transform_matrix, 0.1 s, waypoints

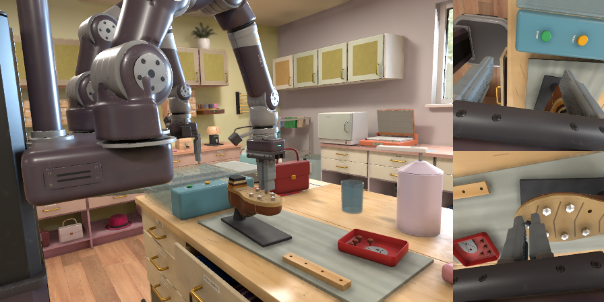R 417 -99 971, 1 -1 -100, -8 100 -1, 10. L 337 233 1012, 0 -1 -100, 100 -8 0, 94. Base. Camera -96 -712 1178, 53 83 -14, 84 -54 -5
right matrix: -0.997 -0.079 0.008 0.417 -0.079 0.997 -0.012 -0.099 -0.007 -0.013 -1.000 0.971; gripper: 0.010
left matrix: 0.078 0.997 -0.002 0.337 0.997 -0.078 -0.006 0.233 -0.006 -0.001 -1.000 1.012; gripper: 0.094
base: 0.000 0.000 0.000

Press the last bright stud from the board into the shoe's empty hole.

right matrix: -1.000 -0.027 0.003 0.422 -0.027 1.000 0.000 -0.023 -0.003 0.000 -1.000 0.970; gripper: 0.000
left matrix: 0.078 0.997 -0.001 0.337 0.997 -0.078 -0.006 0.234 -0.006 -0.001 -1.000 1.012
base: 0.001 0.000 0.001
